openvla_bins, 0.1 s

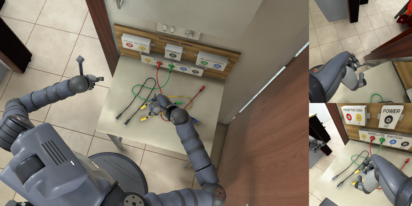R -20 20 1300, -63 31 72, 15 -86 50, 10, tips 17 29 106, 17 65 108, 6 44 74, -10 41 66, -21 39 60. L -265 -117 1374, 63 -10 77, 77 8 -63, 11, tips 17 -29 107, 17 -65 108, 7 -43 74, -10 -40 66, -21 -39 59. Base. Camera 1368, 0 -31 -95

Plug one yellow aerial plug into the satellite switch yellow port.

128 126 134 134 127 115 29 128 128 128 128 128 128 128 128 128 128 128 128 128 128 128 128 128 128 128 128 128 28 128 128 128 128 128 128 128 128 128 128 128 128 128 128 128 128 128 128
